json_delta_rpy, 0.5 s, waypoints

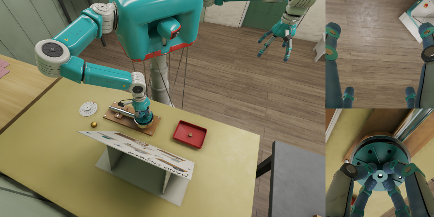R 364 -255 90, 1 0 -100, -55 83 0, 16, tips 0 -14 123, 15 0 123, 0 15 123, -15 0 123. L 467 347 326, -1 0 -100, 0 -100 0, 126, tips 0 73 123, 73 0 123, 0 -73 123, -73 0 123. Base. Camera 846 -366 792, -54 24 -81, 44 90 -2

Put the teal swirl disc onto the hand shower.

{"right": {"position": {"x": 0.4, "y": -0.2, "z": -13.3}, "grip": 0.01, "thumb": {"thumb_x": -1.0, "thumb_y": 11.9, "thumb_z": -6.0}, "index": {"index_x": -14.9, "index_y": 1.0, "index_z": -8.0}, "middle": {"middle_x": -3.0, "middle_y": -16.1, "middle_z": -8.9}, "ring": {"ring_x": 11.0, "ring_y": 1.0, "ring_z": -5.3}}, "left": {"position": {"x": -0.1, "y": 0.0, "z": 0.0}}}
